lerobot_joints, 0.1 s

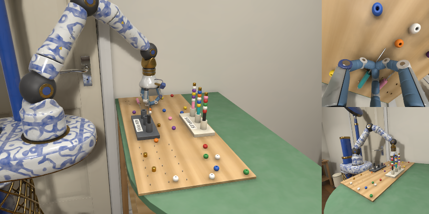R joints -39 32 -14 102 10 47 -161, 474 217 10, 0 -1 -100, -100 -1 0, 0, tips 0 -9 132, 5 4 132, -7 4 132. Torso joints 488. Base. Camera 275 -876 446, 21 90 -37, 97 -22 1
{"j1.pos": -39.0, "j2.pos": 32.2, "j3.pos": -14.4, "j4.pos": 101.8, "j5.pos": 9.7, "j6.pos": 47.4, "j7.pos": -160.7, "grip.pos": 0, "thumb_x.pos": 0.0, "thumb_y.pos": -9.2, "thumb_z.pos": 132.1, "index_x.pos": 5.5, "index_y.pos": 3.7, "index_z.pos": 132.3, "middle_x.pos": -6.6, "middle_y.pos": 4.1, "middle_z.pos": 131.8, "t1.pos": 488.0, "forward.pos": 0.0, "left.pos": 0.0, "turn_left.pos": 0.0}

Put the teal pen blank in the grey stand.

{"j1.pos": -40.0, "j2.pos": 31.1, "j3.pos": -15.1, "j4.pos": 101.2, "j5.pos": 8.2, "j6.pos": 49.2, "j7.pos": -159.2, "grip.pos": 0, "thumb_x.pos": 0.0, "thumb_y.pos": -5.8, "thumb_z.pos": 130.2, "index_x.pos": 0.5, "index_y.pos": 0.6, "index_z.pos": 128.8, "middle_x.pos": -2.8, "middle_y.pos": 2.0, "middle_z.pos": 128.7, "t1.pos": 487.9, "forward.pos": 0.0, "left.pos": -0.1, "turn_left.pos": 0.0}
